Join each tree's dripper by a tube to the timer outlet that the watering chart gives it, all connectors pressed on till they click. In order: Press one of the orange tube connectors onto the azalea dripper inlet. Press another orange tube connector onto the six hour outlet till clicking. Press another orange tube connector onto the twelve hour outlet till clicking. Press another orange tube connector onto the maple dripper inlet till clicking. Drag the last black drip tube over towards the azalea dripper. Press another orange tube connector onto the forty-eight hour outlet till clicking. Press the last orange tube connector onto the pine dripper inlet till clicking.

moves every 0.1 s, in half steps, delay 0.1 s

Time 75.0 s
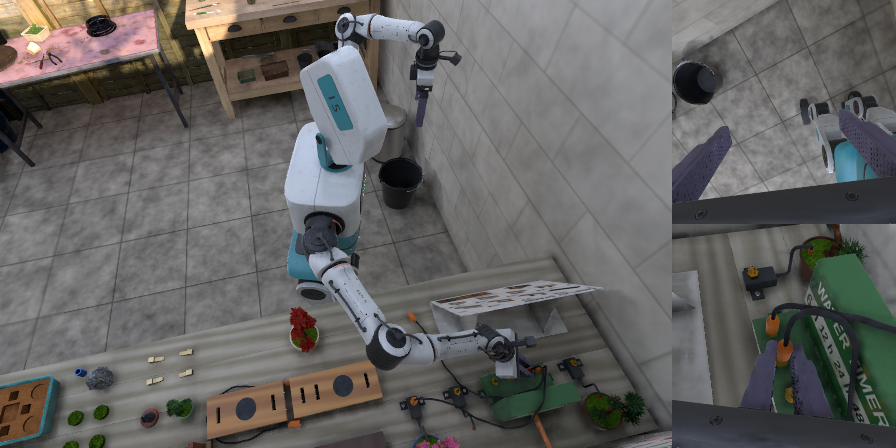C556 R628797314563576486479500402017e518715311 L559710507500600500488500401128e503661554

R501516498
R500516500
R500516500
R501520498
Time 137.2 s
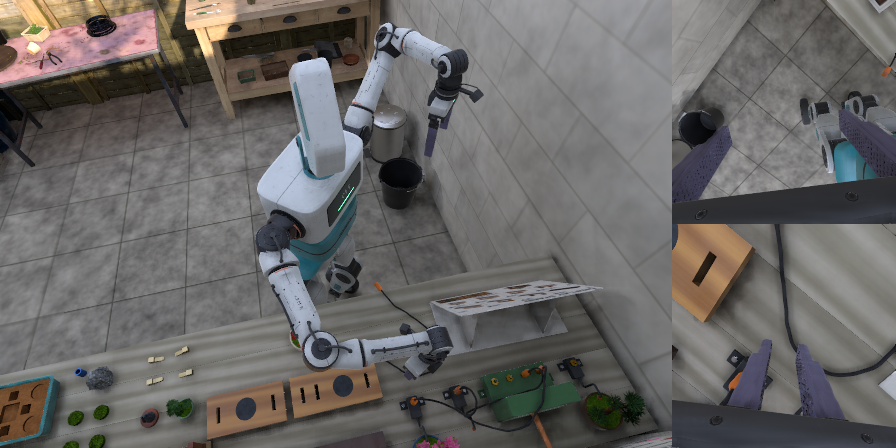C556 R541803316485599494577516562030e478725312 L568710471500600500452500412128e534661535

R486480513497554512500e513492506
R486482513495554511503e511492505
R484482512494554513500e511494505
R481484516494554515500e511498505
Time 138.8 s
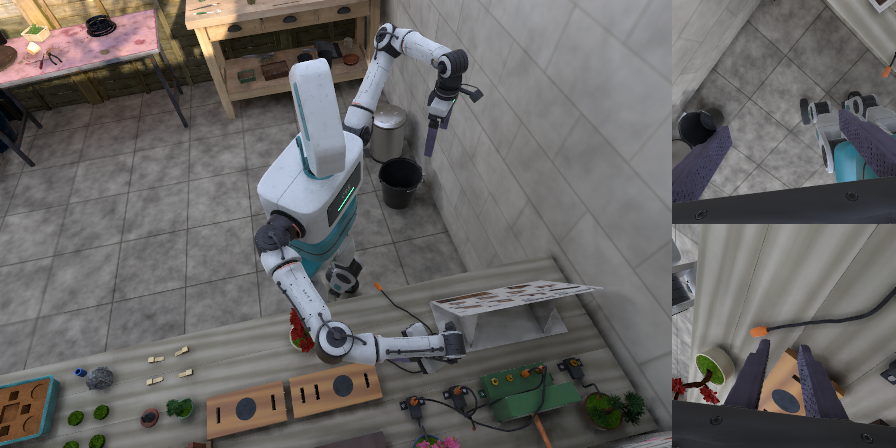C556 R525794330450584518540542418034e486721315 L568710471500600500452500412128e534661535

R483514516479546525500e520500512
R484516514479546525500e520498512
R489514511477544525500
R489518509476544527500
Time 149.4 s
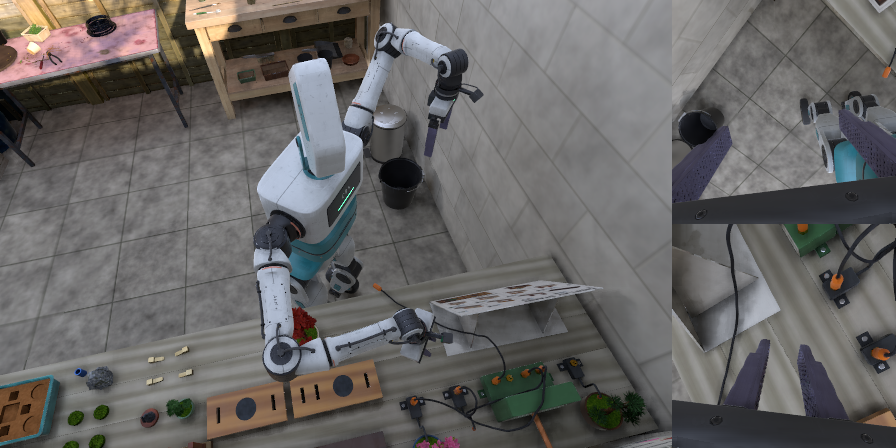C556 R552781331532594509456523413034e458712304 L568710471500600500452500412128e534661535

R437532593531516540500e528504504
R448532598528514541500
R458530599526514540500
R464534600524514542500
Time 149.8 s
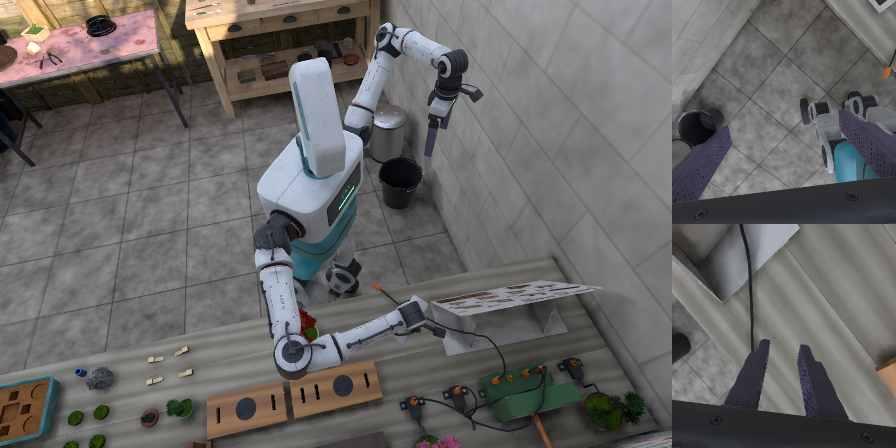C556 R539787351506596527439525425034e464713305 L568710471500600500452500412128e534661535

R468534601521514543500
R471536598519514543500
R470540593517514542500
R469540583515512537500e550534530
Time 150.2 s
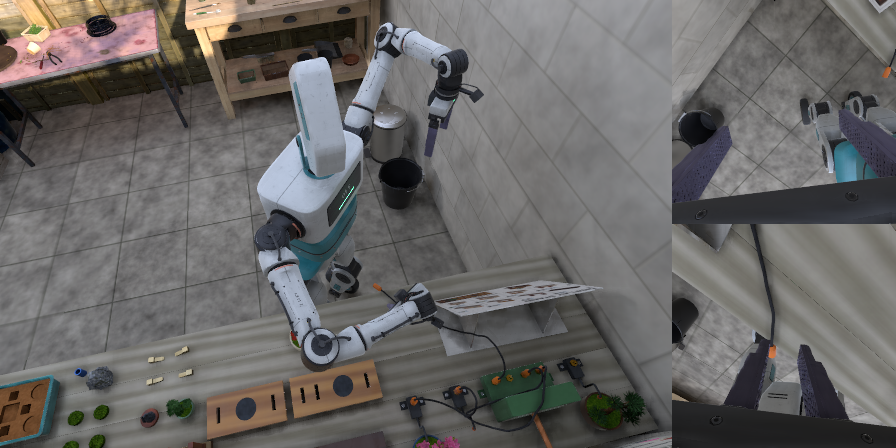C556 R531795372479589542425513435034e478719311 L568710471500600500452500412128e534661535

R471538569510508530500
R479530554507506521500
R484524543505504514500
R493512525
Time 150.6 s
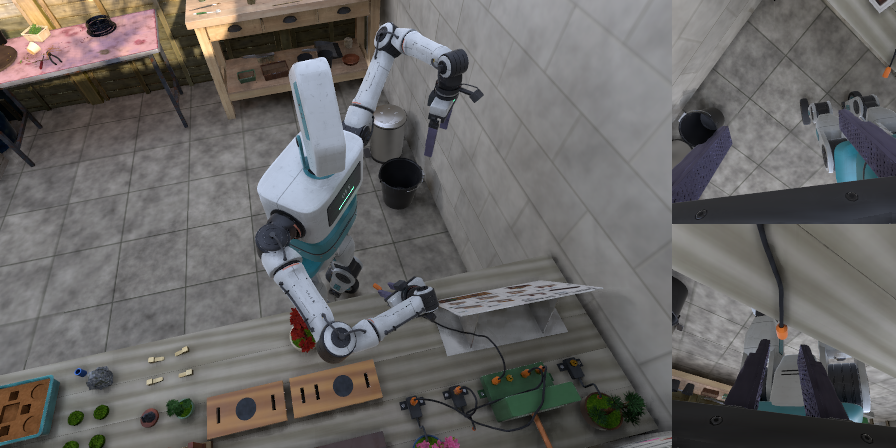C556 R526803386464579549420501440034e487727317 L568710471500600500452500412128e534661535

R498504508
hold
hold
hold
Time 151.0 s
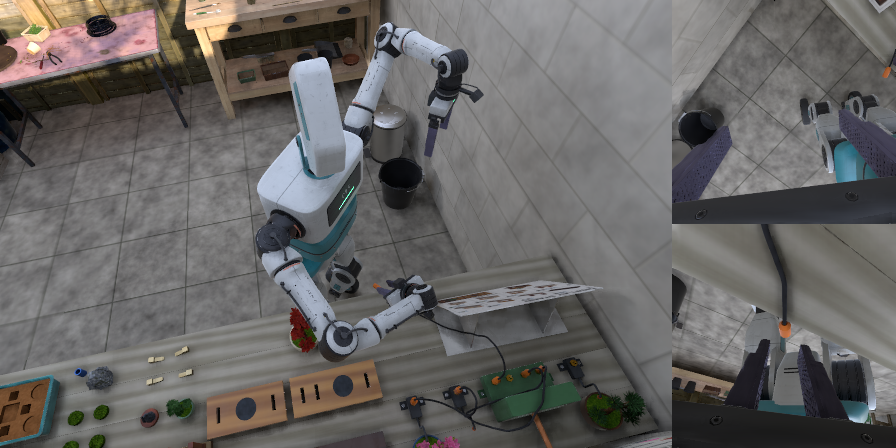C556 R525804388463579550420500441034e488728318 L568710471500600500452500412128e534661535

hold
hold
hold
R502498501
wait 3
R490518514501504502500
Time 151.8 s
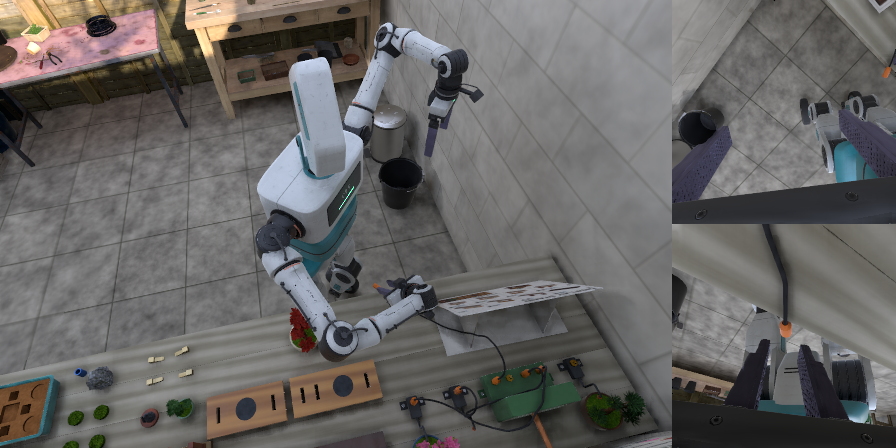C556 R525803389463579550420500441034e488728318 L568710471500600500452500412128e534661535

R482538528505508504500
R480550534505510504500
R483554531505508504500
R488548522504504501500
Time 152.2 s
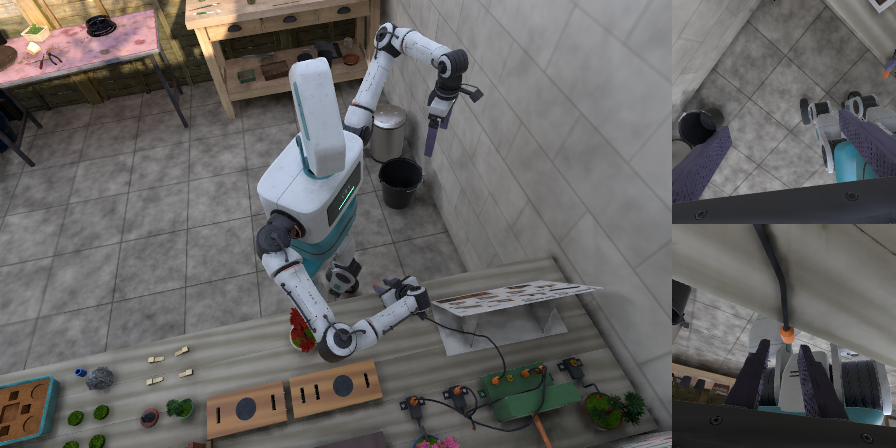C556 R522812394464576554416500445034e487733319 L568710471500600500452500412128e534661535

R493536511500502500466
R497518503
R499506502
hold
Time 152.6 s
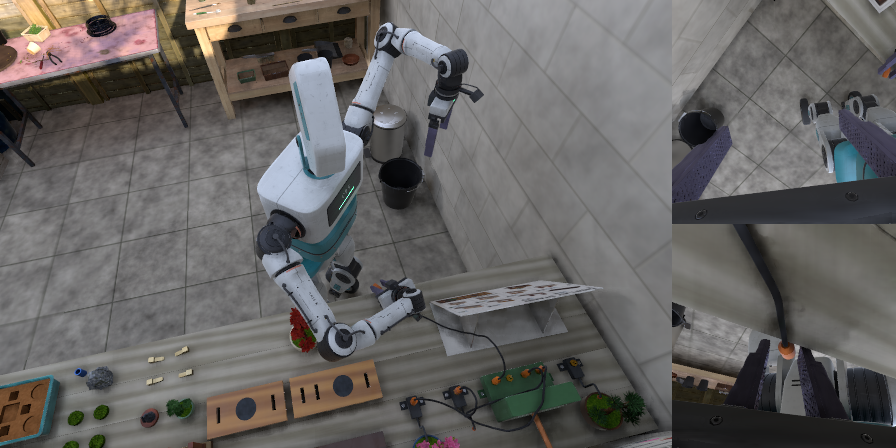C556 R520818396464576555416499446034e487738321 L568710471500600500452500412128e534661535

hold
hold
hold
hold
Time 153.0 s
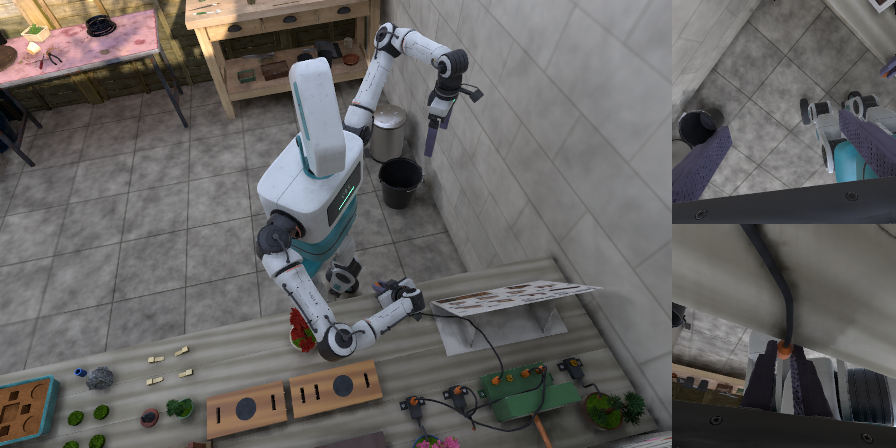C556 R520818397465576555416499446017e487738321 L568710471500600500452500412128e534661535

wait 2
R501498498
R501484498
R501468496501500498500e497476489
R505452489498498491500
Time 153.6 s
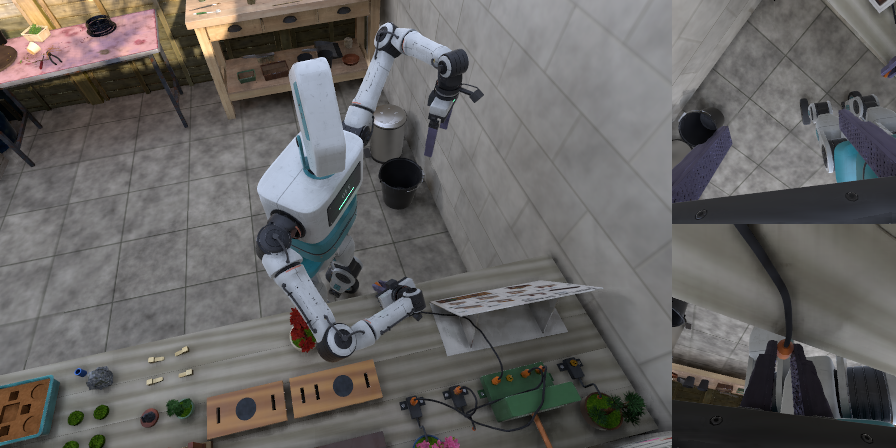C556 R520816396465576555416500446017e486738320 L568710471500600500452500412128e534661535

R508440479496496484500
R514434464490492475500
R522432450485488465500
R528430437482486460500
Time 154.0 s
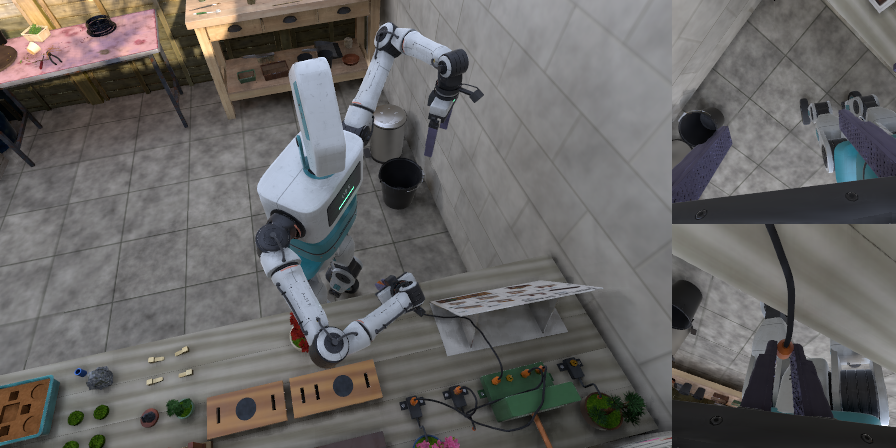C556 R523803390476584549419510442017e482728315 L568710471500600500452500412128e534661535

R531430425479484457500
R533434416477482456500e447444475
R537438411474482458500e448452479
R537444409472482459500e443458482
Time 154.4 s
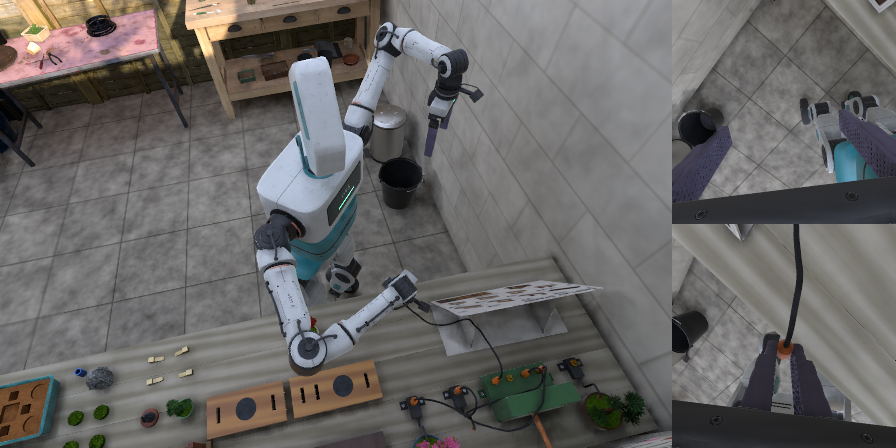C556 R530788373501594533433525430017e471715308 L568710471500600500452500412128e534661535

R539446405469480460500
R540448401467480462500
R538452400464482463500
R540454399462482465500
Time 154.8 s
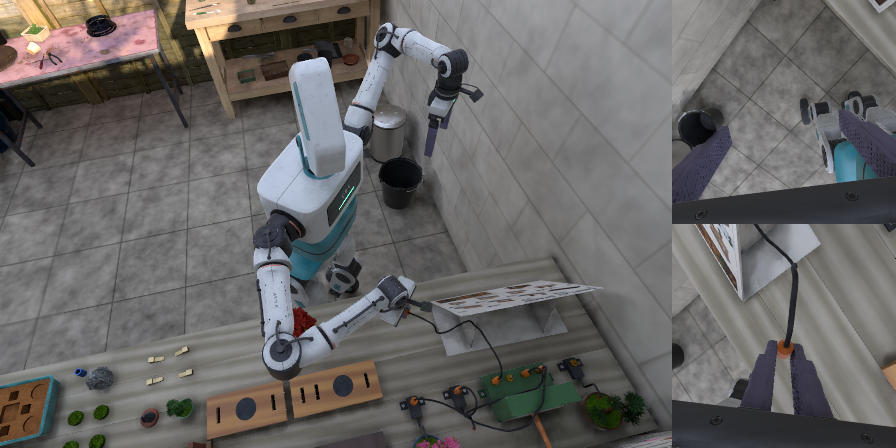C556 R539776352526596513452525416017e459708304 L568710471500600500452500412128e534661535

R540456399461484467500
R536460406464486472500
R531466417468488475500
R525474430472490480500
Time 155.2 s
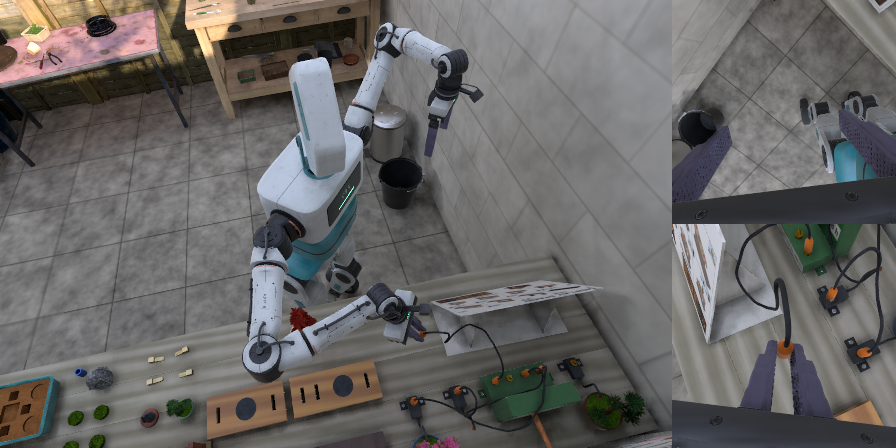C556 R547767331548588493468510406017e449707303 L568710471500600500452500412128e534661535

R519482447477492485500e481496501
R510492472486496492500
R502496492
R500500500
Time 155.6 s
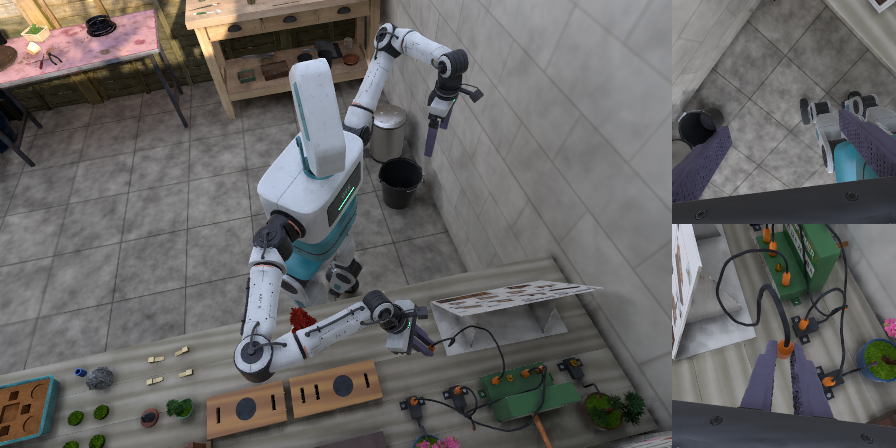C556 R551764322556581484473499404017e444707303 L568710471500600500452500412128e534661535

hold
R502498499
R514488495
R526476488
R540466482501500498500
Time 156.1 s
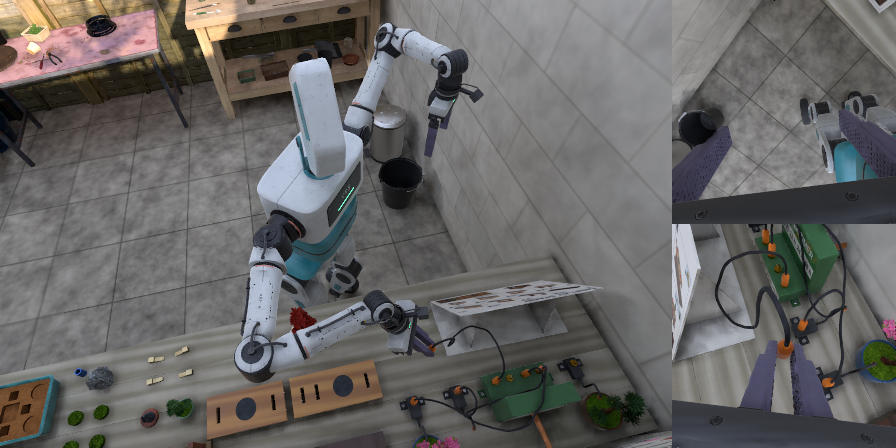C556 R551763322556581484473500404017e445707303 L568710471500600500452500412128e534661535

R549460478
R561452475
R570448473498498499500
R577450476
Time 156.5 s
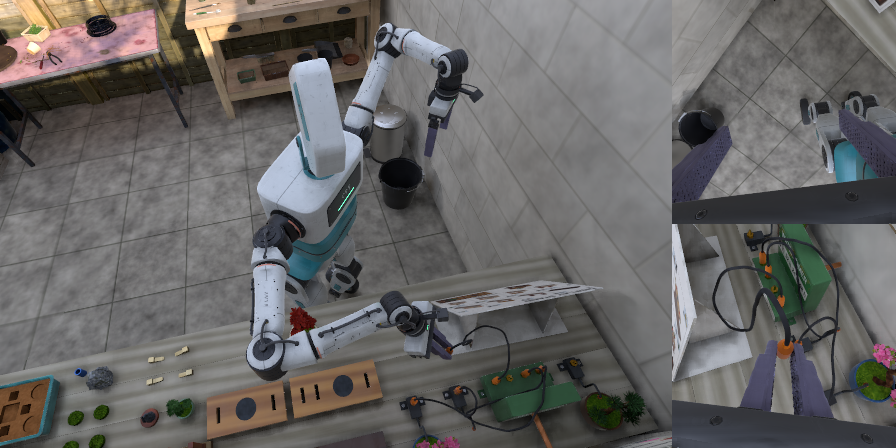C556 R563754317557581484473500404017e453704304 L568710471500600500452500412128e534661535

R583456477499498498500e572478518
R588466483e575480523
R591474488e581488529
R593484494499500498500e582494535
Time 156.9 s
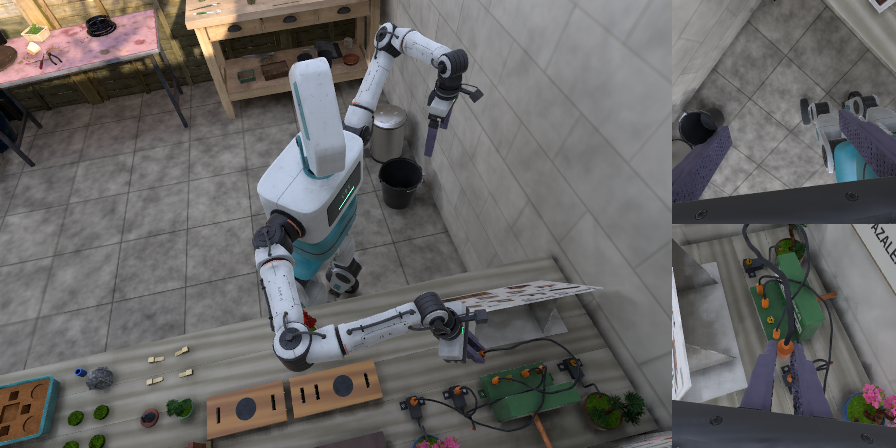C556 R581744312557581485475500403017e469699308 L568710471500600500452500412128e534661535

R592494498e580498541
R581498499499498498500e572502540
R570500503e562504540
R553502502e549504534
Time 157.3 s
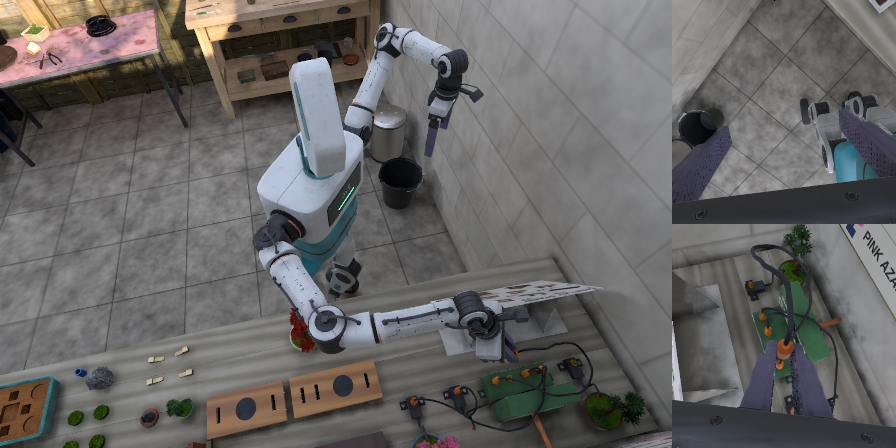C556 R600742312557581486476500403017e487698317 L568710471500600500452500412128e534661535

R539502502499500498500
R523502500
hold
hold
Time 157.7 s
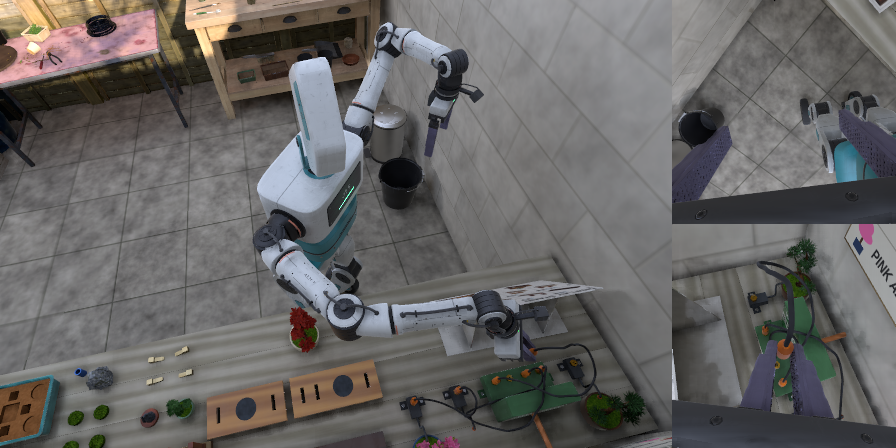C556 R609743313558580486476500403017e495699323 L568710471500600500452500412128e534661535

hold
hold
hold
hold
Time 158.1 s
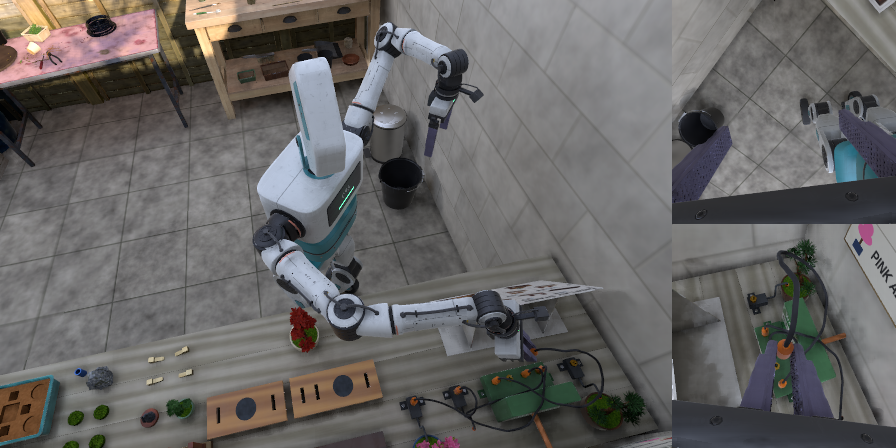C556 R609743313558580486476500403017e495699323 L568710471500600500452500412128e534661535

hold
hold
hold
hold
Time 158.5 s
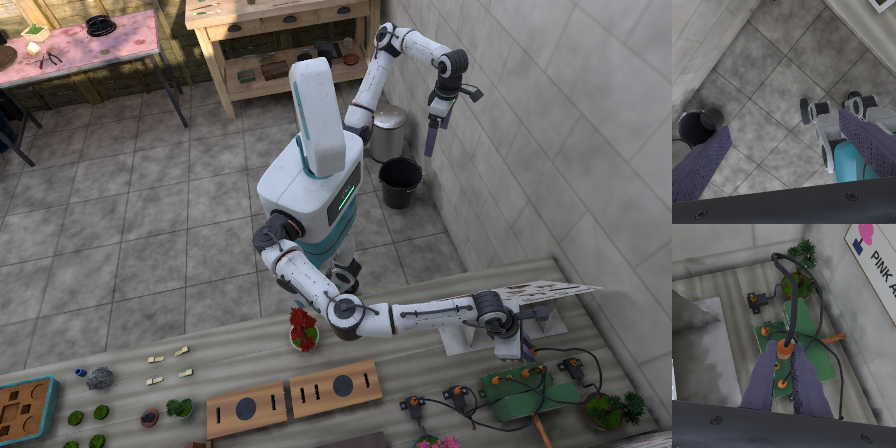C556 R609743313558580486476500403017e495699323 L568710471500600500452500412128e534661535

hold
hold
hold
R499498498
R497498495500502500500 B500500502
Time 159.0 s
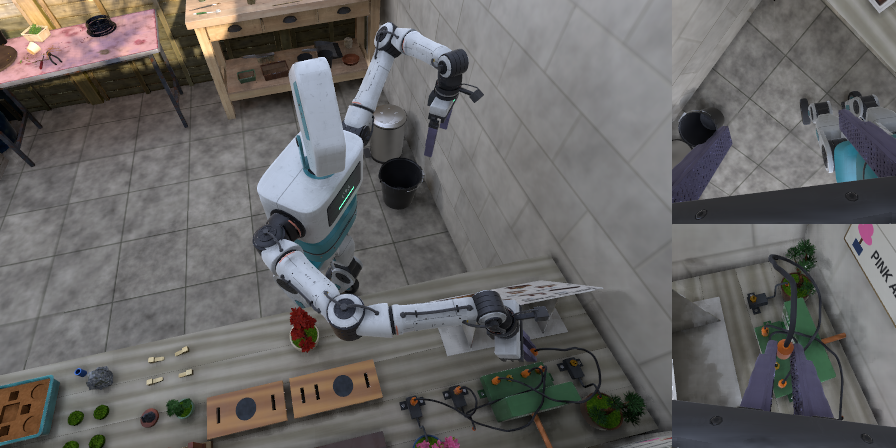C556 R609743313558580486476500403017e495699323 L568710471500600500452500412128e534661535

L499500502 B500500504
R497500497 L498500506500498500500 B500500505
R493500494 L498500506 B500500507
R489500488500502500500 L498500506 B500500509
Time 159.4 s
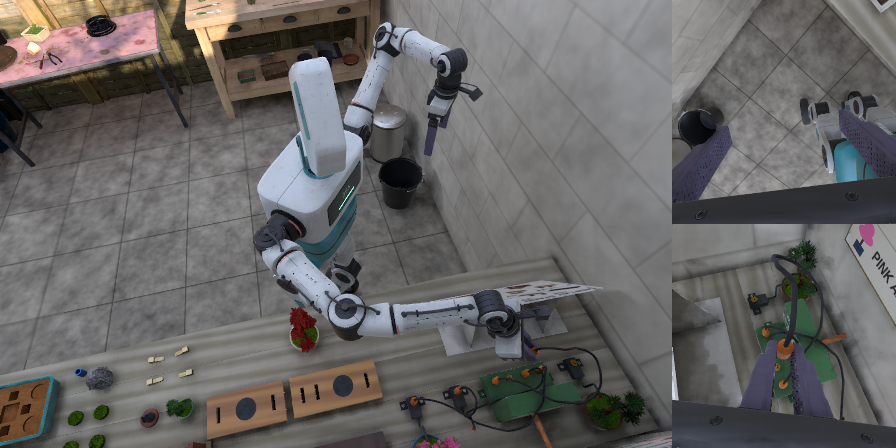C556 R610742313558580486476500403017e496699323 L568710472500600500453500412128e533661537

R487500486 L498500506500498500500 B500500510
R486500483500504500500 L498500506 B500500511
R483500480500504500500 L498500506 B500500513
R480500477500504500500 L498500506 B500500515
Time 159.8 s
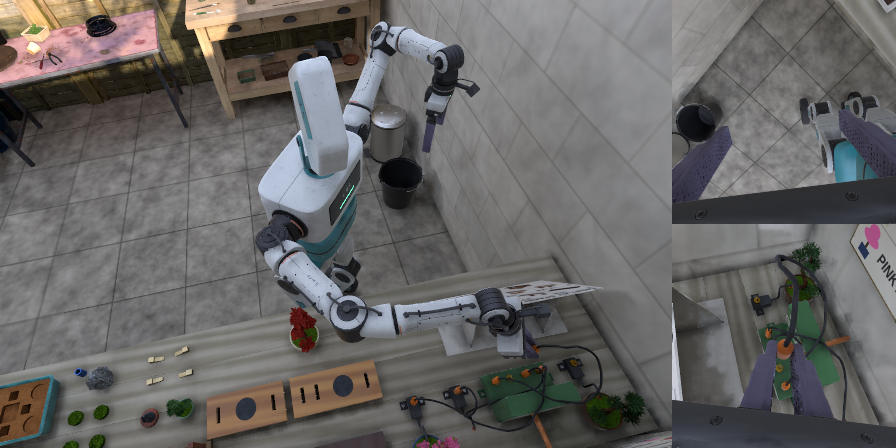C556 R611742315558580486477500403017e497699322 L566710477500600500457500410128e530662540

R478498476500504500500 L498500506500498500500 B500500516
R476500473500506500500 L498500506 B500500517
R471500468500506500500 L499500504 B500500518
R468500465500508500500e473496479 L499500504 B500500520
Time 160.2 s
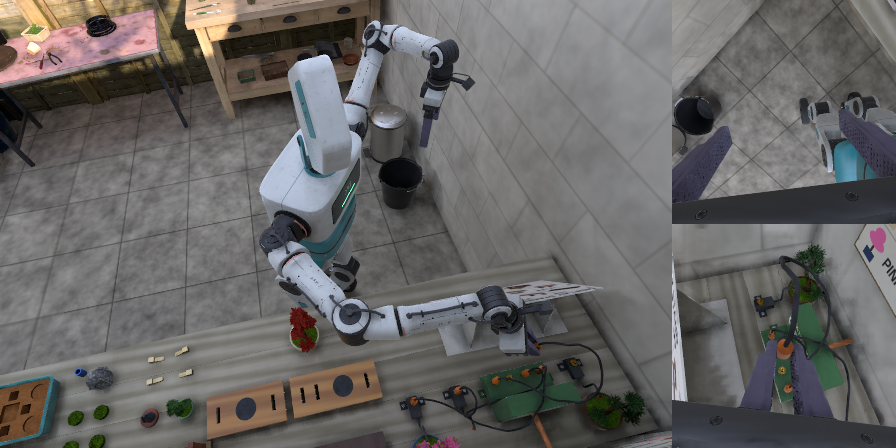C556 R612742316559580487478500402017e498700320 L564710483500600500462500407128e524663544

R470500462500508500500e471494480 L499500504500498500500 B500500521
R468500463500508500500e470496479 L498500504 B500500521
R465500459500508500500 L498500504 B500500522
R463500455500508500500 B500500523
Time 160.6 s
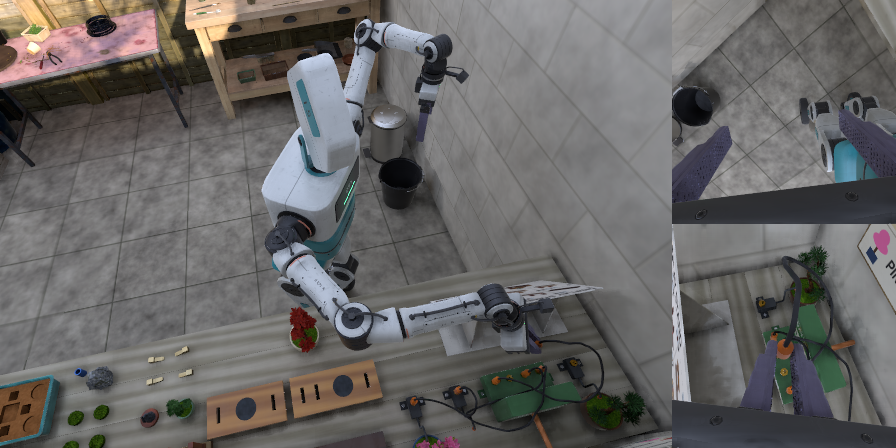C556 R613742318559580487479500402017e500699317 L560710490500600500469500405128e517664548

R461500455500508500500 L499500502 B500500523
R459500456500508500500 L499500502 B500500523
R458500454500510500500 B500500524
R460500452499510502500 L497500501500498500500 B500500525
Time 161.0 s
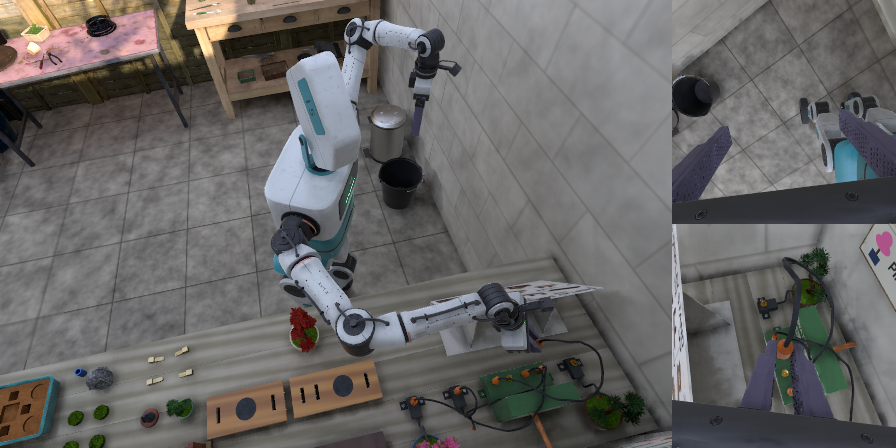C556 R614742318559580488480500402017e500700314 L556710497500600500476500403128e509664552

R460500453499508502500 B500500524
R458500453500508500500e462498478 B500500524
R457500451500510500500e460500478 B500500524
R458500450502510501500e461498480 B500500524
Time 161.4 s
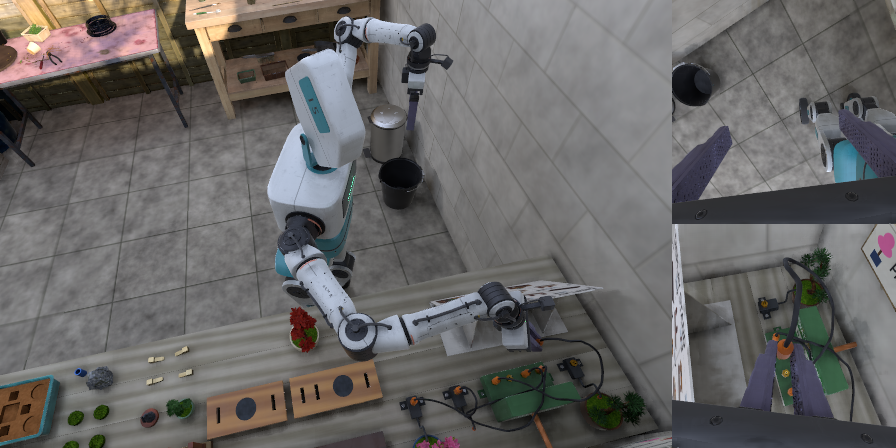C556 R614742319559580488480500402017e501700312 L551710504500600500484500401128e501664555

R458500451502510501500e463502480 B500500523
R460500453500510500500e460506480 L503500499 B500500523
R459500454500510500500 B500500522
R462500454500510500500 L501500498 B500500521
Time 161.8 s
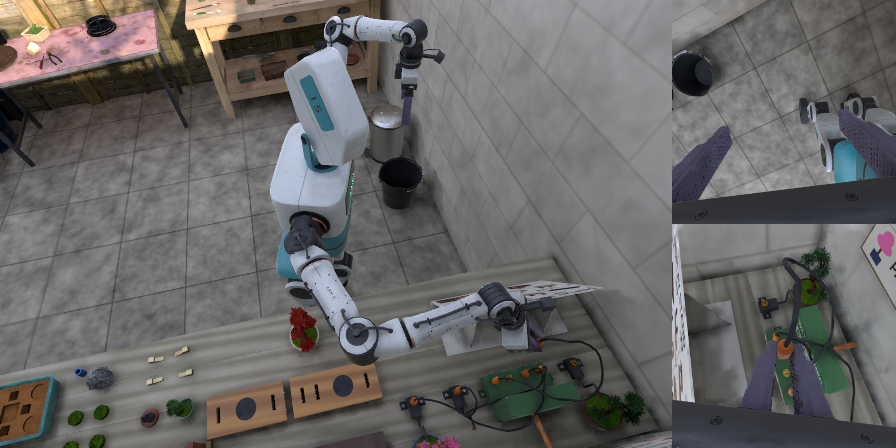C556 R614742319559580488480500402017e502701310 L547710510500600500491500400128e492664558

R462500454500508500500 L501500498502502501500 B500500520
R463500456500508500500 L501500498 B500500520
R464500458500508500500 L503498497 B500500519
R467500462499508502500 L503500497 B500500517
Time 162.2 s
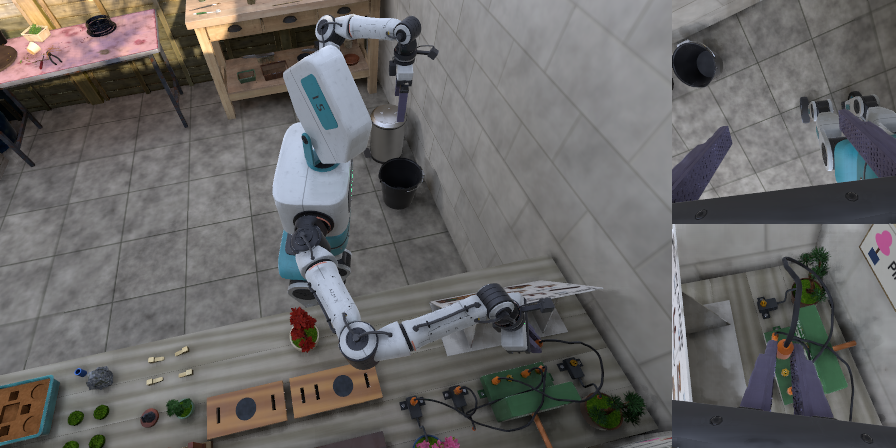C556 R613742318559580488479500402017e502703308 L542710515500600500496500400128e485664559

R467500461499508502500 L503500497 B500500515
R468500464500508500500 L503500497500502500500 B500500514
R472500469500506500500 L503500497 B500500513
R476500473500504500500 L503500497 B500500512
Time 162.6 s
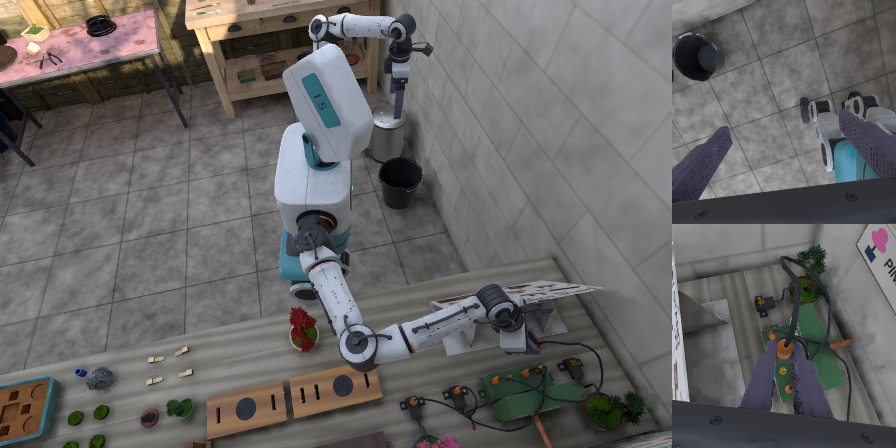C556 R612742317559580487478500402017e502704307 L539710518500600500501500400128e480663559

R478500474500504500500 L503500497 B500500511
R480500475500506500500 L504500496500502500500 B500500509
R481500479 L504500496 B500500507
R484500482500504500500 L504500496 B500500505
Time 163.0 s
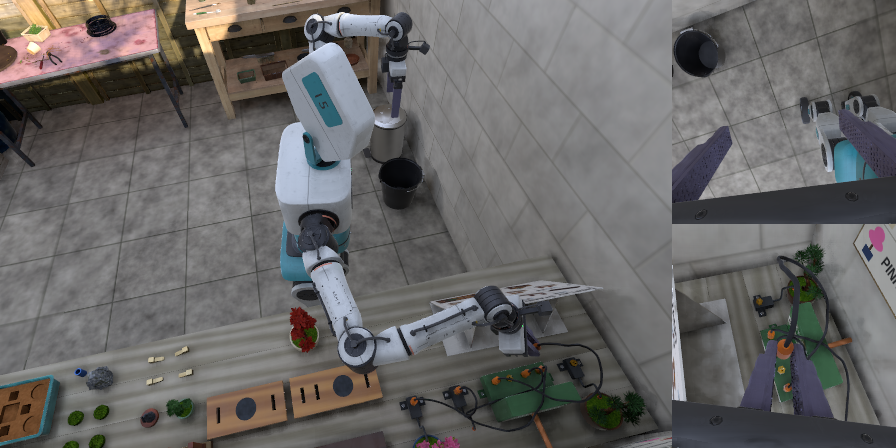C556 R612742316559580487478500403017e501706306 L537710520500600500503500400128e477662559

R487500484 L504500496500502500500 B500500503
R490500487500502500500 L504500496 B500500502
R490500490500502500500 L504500496
R489500491 L503500497500502500500 B501500500
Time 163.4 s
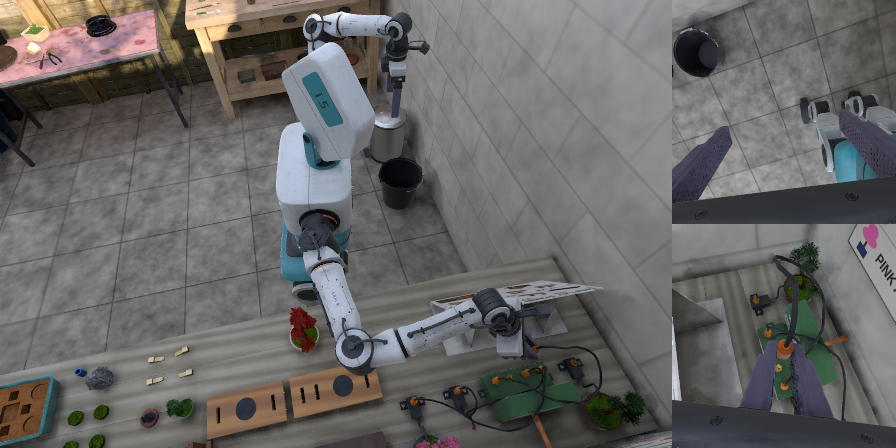C556 R610742314558580486477500403017e500706306 L537710520500600500503500400128e476662559

R489500494500502500500 L503500497 B503500500
R489500497 B505500500
R489500500 B506500500
R486500500 B508500500
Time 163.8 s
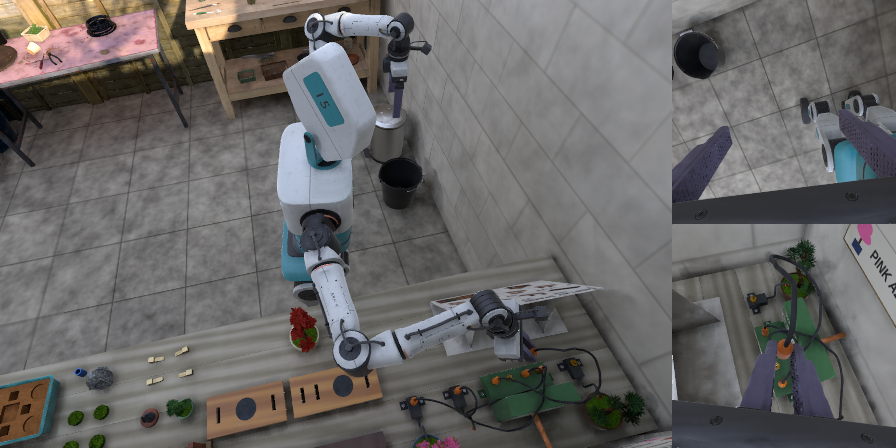C556 R609742313558580485476500403017e499707305 L539710519500600500502500400128e478661558

R480500500 B509500500
R480500500 B510500500
R477500500 B511500500
R475500500 B513500500
